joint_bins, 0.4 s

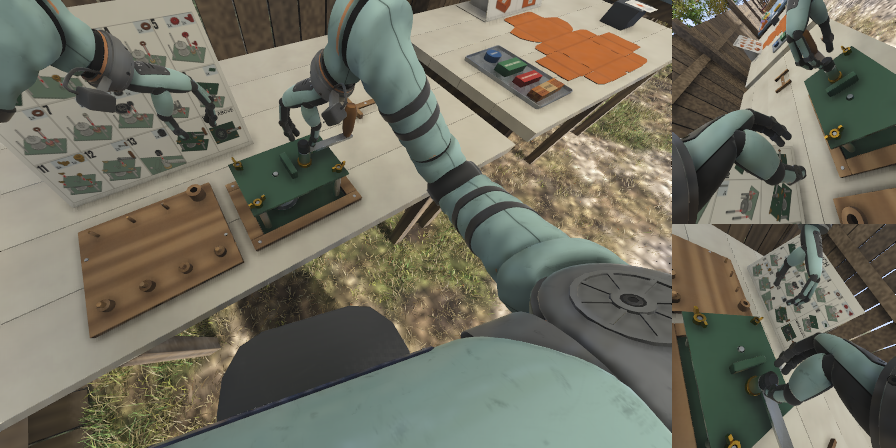R joints 61 29 -19 116 102 -131 64, 487 -67 159, 0 0 -100, 70 71 0, 26, tips 13 20 105, 21 58 106, 5 58 105. L joints 74 53 -37 101 109 -92 31, 542 111 170, 0 0 -100, -58 81 0, 39, tips 12 -13 105, 20 -65 106, 5 -65 105. Torso joints 205. Base. Camera 151 -20 457, 43 -17 -89, -28 -96 5

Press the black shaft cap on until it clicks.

129 129 128 128 128 128 130 81 128 128 128 128 128 128 128 128 128 128 128 128 128 128 128 128 123 128 128 128 128 128 128 128 128 128 128 128 128 128
